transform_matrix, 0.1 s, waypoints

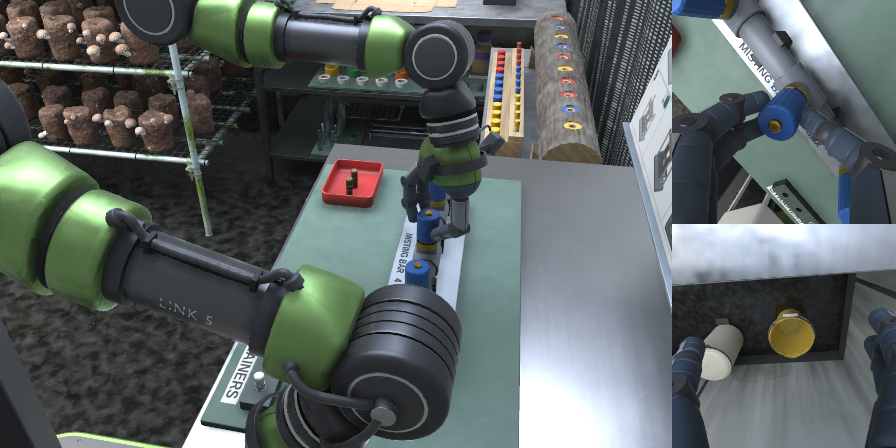R 625 -271 88, 0 0 -100, 100 0 0, 126, tips 0 -75 146, 12 74 147, -12 74 147. L 683 160 115, -21 22 -95, 65 -70 -31, 23, tips 0 21 145, 12 -20 146, -12 -19 146. Base. Camera 728 -549 617, -20 79 -58, 98 21 -4
right matrix: 0.000 1.000 -0.003 0.625 1.000 0.000 0.001 -0.271 0.001 -0.003 -1.000 0.088; gripper: 0.126; thumb: 0.000 -0.075 0.146; index: 0.012 0.074 0.147; middle: -0.012 0.074 0.147
left matrix: 0.731 0.648 -0.212 0.683 0.682 -0.696 0.224 0.160 -0.002 -0.308 -0.951 0.115; gripper: 0.023; thumb: 0.000 0.021 0.145; index: 0.012 -0.020 0.146; middle: -0.012 -0.019 0.146
base: 0.000 0.000 0.000

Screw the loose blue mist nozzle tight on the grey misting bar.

right matrix: 0.000 1.000 -0.001 0.624 1.000 0.000 0.000 -0.271 0.000 -0.001 -1.000 0.088
left matrix: 0.980 0.189 -0.064 0.681 0.199 -0.931 0.305 0.160 -0.002 -0.312 -0.950 0.116; gripper: 0.008; thumb: 0.000 0.008 0.141; index: 0.012 -0.010 0.144; middle: -0.012 -0.011 0.143
